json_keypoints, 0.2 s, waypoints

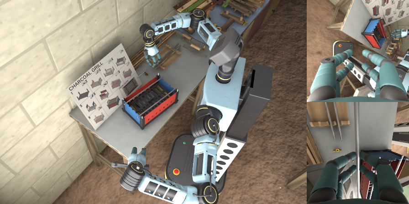R 440 -223 945, -25 10 -96, -87 42 27, 2, tips 19 -9 130, 19 9 130, -19 9 130, -19 -9 131. L 302 433 1100, 12 -63 -77, 14 -75 64, 20, tips 19 18 131, 19 -18 131, -19 -18 131, -19 18 131. Base. Camera 142 840 2157, 15 -54 -83, -95 -31 3
{"right": {"points": [469.9, -235.3, 1061.1, 449.8, -227.7, 942.6, 430.8, -218.6, 948.4], "thumb": [18.8, -9.3, 129.7], "index": [18.6, 8.7, 130.0], "middle": [-18.6, 9.0, 130.5], "ring": [-18.6, -9.1, 130.5]}, "left": {"points": [286.7, 508.1, 1192.2, 304.5, 417.8, 1112.7, 298.8, 447.8, 1087.3], "thumb": [18.6, 17.6, 131.4], "index": [18.6, -18.3, 131.1], "middle": [-18.6, -17.7, 131.0], "ring": [-18.6, 17.7, 131.0]}, "base": [0.0, 0.0, 0.000]}

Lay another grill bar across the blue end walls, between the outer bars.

{"right": {"points": [447.8, -161.4, 1078.2, 433.3, -155.2, 958.8, 415.8, -146.5, 963.1], "thumb": [18.8, 1.8, 124.3], "index": [18.6, -10.1, 120.3], "middle": [-18.6, -10.6, 120.0], "ring": [-18.6, 10.6, 119.9]}, "left": {"points": [286.6, 508.2, 1192.2, 304.5, 417.8, 1112.9, 298.7, 448.0, 1087.2], "index": [18.6, -18.4, 130.8], "middle": [-18.6, -18.0, 131.1], "ring": [-18.6, 18.0, 131.1]}, "base": [0.1, 0.1, 0.000]}
